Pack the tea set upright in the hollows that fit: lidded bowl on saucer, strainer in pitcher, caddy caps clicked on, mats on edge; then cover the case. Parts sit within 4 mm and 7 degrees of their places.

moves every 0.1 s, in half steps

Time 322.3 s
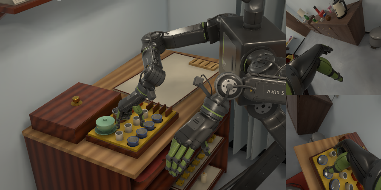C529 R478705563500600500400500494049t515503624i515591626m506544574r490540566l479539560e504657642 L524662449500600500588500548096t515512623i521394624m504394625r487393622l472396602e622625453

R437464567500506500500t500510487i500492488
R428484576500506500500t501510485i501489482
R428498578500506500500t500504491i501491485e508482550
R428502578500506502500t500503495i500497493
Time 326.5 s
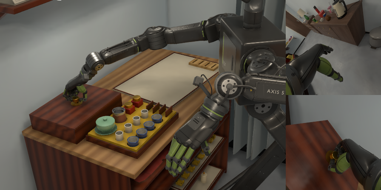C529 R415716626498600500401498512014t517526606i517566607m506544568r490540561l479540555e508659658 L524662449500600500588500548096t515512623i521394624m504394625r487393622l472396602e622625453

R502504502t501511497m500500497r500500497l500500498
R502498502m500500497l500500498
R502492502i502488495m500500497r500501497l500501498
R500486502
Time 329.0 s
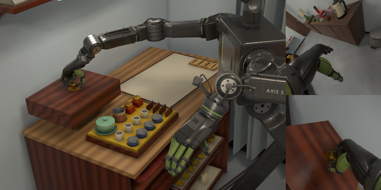C529 R415696626498600500401498512014t517526607i517566609m506545563r490542556l478541551e507649661 L524662450500600500588500548096t515512623i521394624m504394625r487393622l472396602e622624453

R514436497e498464506
R526446493e503474512
R545468482e509484524
R561486475e514490531
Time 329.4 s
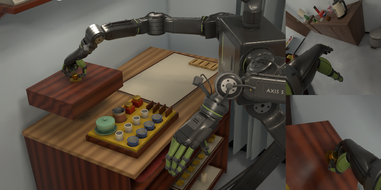C529 R420685624498600500401498512014t517526607i517566609m506545563r490542556l478541551e509645665 L524662450500600500588500548096t515512623i521394624m504394625r487393622l472396602e622624453

R571498472e511496527
R571496472e513496525 Le494506496
R569496473e511496521
R571498472500502498500e509498516
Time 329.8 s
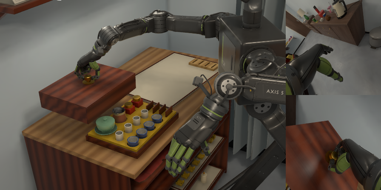C529 R433686618498600500401498512014t517526607i517566609m506545563r490542556l478541551e512645672 L524663450500600500588500548096t515512623i521394624m504394625r487393622l472396602e622625453

R569494471e507494512
R569496473498500498500e507494512
R571496472e504494508
R571496472500500498500e502496504
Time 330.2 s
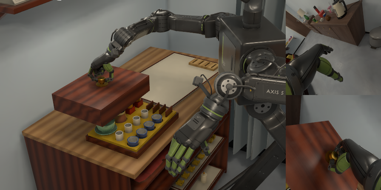C529 R451686611498600499401498512014t517526607i517566609m506545563r490542556l478541551e514645676 L524662450500600500588500548096t515512623i521394624m504394625r487393622l472396602e622625453

R569496471e498496496
R569498471e498494498
R569498471e496494494
R569498473500500498500e494494490
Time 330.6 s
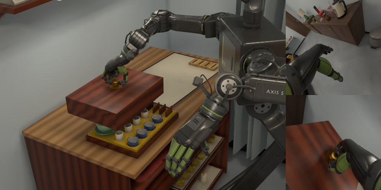C529 R464686605499600500401499512014t517526607i517566609m506545563r490542556l478541551e514645675 L524663450500600500588500548096t515512623i521394624m504394625r487393622l472396602e622625452

R563496473e491494486
R555496477e491498486
R543496484e494498490
R529496489498500498500e496496494
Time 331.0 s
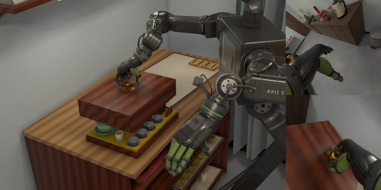C529 R478686599499600500401499512014t517526607i517566609m506545563r490542556l478541551e513646673 L524662449500600500588500548096t515512623i521394624m504394625r487393622l472396602e622625452

R516498495e498492498
Re498492498 Le498510498
hold
hold
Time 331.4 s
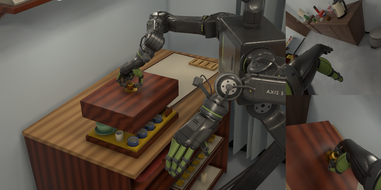C529 R480687598500600499401500512014t517526607i517566609m506545563r490542556l478541551e512646672 L524663450500600500588500548096t515512623i521394624m504394625r487393622l472396602e622625452

hold
hold
hold
hold
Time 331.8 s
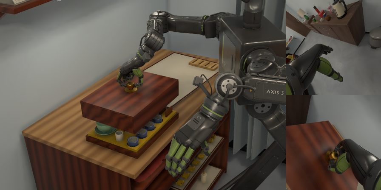C529 R480687598500600499401500512014t517526607i517566609m506545563r490542556l478541551e512646672 L524662449500600500588500548096t515512623i521394624m504394625r487393622l472396602e622625452

R502504504
R502516506500498500500
R502524506
R500528504
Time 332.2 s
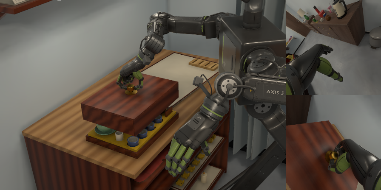C529 R480690599500600499401500511014t517526607i517566609m506545563r490542556l478541551e513648673 L524662449500600500588500548096t515512623i521394624m504394625r487393622l472396602e622625452

R500532502
R502536502
R504536502
R502534502e502512500
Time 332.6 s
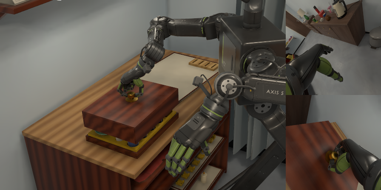C529 R479698599501600499401501511014t517526607i517566609m506545563r490542556l478541551e514653673 L524662449500600500588500548096t515512623i521394624m504394625r487393622l472396602e622625452

R502528502e500504498
R502522502e500502500
R502508502
R502498502
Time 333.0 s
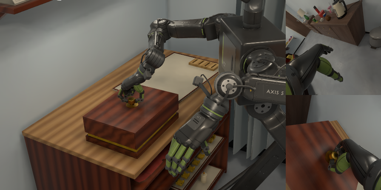C529 R479705599501600499401501511014t517526607i517566609m506545563r490542556l478541551e514655673 L524662449500600500588500548096t515512623i521394624m504394625r487393622l472396602e622625452

Rt500511494r500501499
hold
hold
R502500502
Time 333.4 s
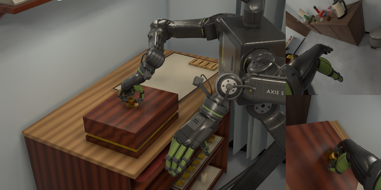C529 R479705599500600499401501511014t517526607i517566609m506545563r490543556l478541551e514655673 L524662449500600500588500548096t515512623i521394624m504394625r487393622l472396602e622625452

R502504500
R502506500
R502508502
R502510502
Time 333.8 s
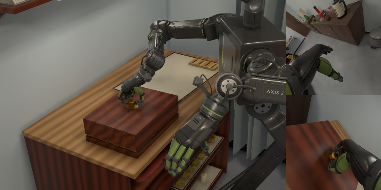C529 R480707599500600499401501511014t517526607i517566609m506545563r490543556l478541551e514656673 L524662449500600500588500548096t515512623i521394624m504394625r487393622l472396602e622625452

R502510502
R502504502
hold
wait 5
R502496504
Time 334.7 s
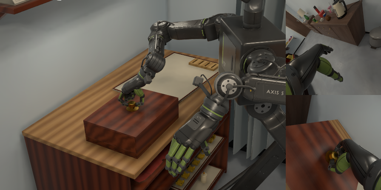C529 R480709599500600499401500511014t517526607i517566609m506545563r490543556l478541551e514657673 L524662449500600500588500548096t515512623i521394624m504394625r487393622l472396602e622625452

hold
hold
hold
R500504502t500506497i502493497
Rt499500500i500499500
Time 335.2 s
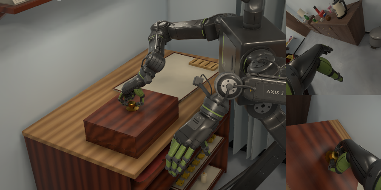C529 R480709599500600499401500511014t517526607i517566608m506545563r490543556l478541551e515658673 L524662449500600500588500548096t515512623i521394624m504394625r487393622l472396602e622625452

R502502502t500498500i500502500
Rt499495501i499504500
Rt499491500i499511499m500499503r500499502l500499502
Rt498491500i499510499m500499507r501497503l501497503
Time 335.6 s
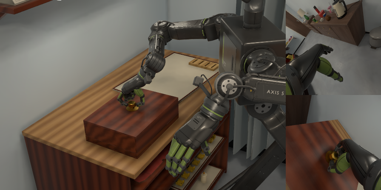C529 R479709599500600499401500511023t516520608i517572609m506544563r490543556l478541551e515658673 L524662449500600500588500548096t515512623i521394624m504394625r487393622l472396602e621625452

Rt499496499i499505499m500498507r500498506l501498505
Rt501500499m500500506r500499504
R502494502i500499500m500500505
R502478502r500500502l500500502
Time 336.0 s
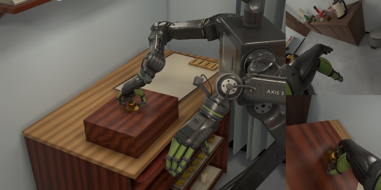C529 R480709599500600499401500511029t516516607i516577608m506543572r490540562l479539556e514657673 L524662449500600500588500548096t515512623i521394624m504394625r487393622l472396602e621625452

R502458504r500500502
R502442504r500500502l500500502e494462500
R502434502r500500502e492454498
R502428500r500500502l501500502
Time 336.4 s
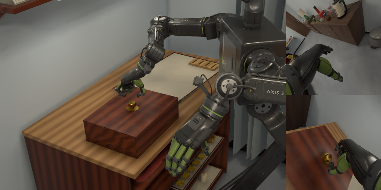C529 R480697599500600499401500512028t516517607i516577608m506543574r490540564l478539558e513651674 L524662449500600500588500548096t515512623i521394624m504394625r487393622l472396602e621626452

R502434502m500500501r500500502
R502446502
R502460502
R500472502
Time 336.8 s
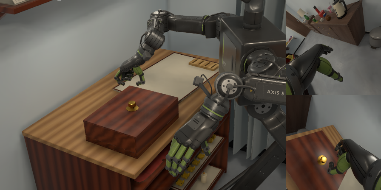C529 R480684599500600499401500511028t516517607i516577608m506543575r490540566l479539560e513645673 L524662449500600500588500548096t515512623i521394624m504394625r487393622l472396602e621626452

R500482502
hold
hold
hold
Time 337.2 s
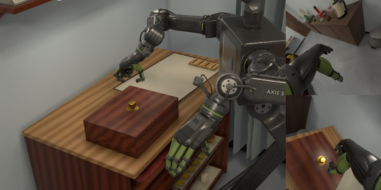C529 R480682599500600499401500511028t516517607i516577608m506543575r490540566l479539560e513644673 L524662449500600500588500548096t515512623i521394624m504394625r487393622l472396602e621626452

hold
hold
hold
hold
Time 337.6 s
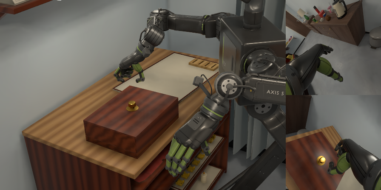C529 R480682599500600499401500511028t516517607i516577608m506543575r490540566l479539560e513644673 L524662449500600500588500548096t515512623i521394624m504394625r487393622l472396602e621626452

hold
hold
